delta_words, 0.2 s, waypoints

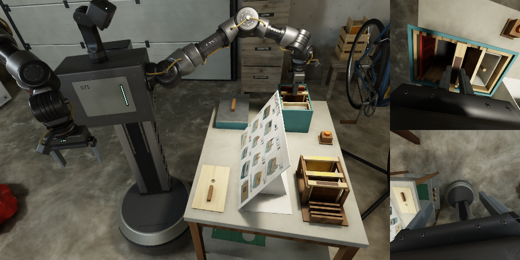R -415 536 536, 0 100 0, -100 0 -4, 110. L 420 693 1060, 0 100 0, -19 0 -98, 19. Base. Camera 846, -7 64 77, 99 10 0

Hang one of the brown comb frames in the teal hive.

R right 0 L down 8 close 18 B500500500
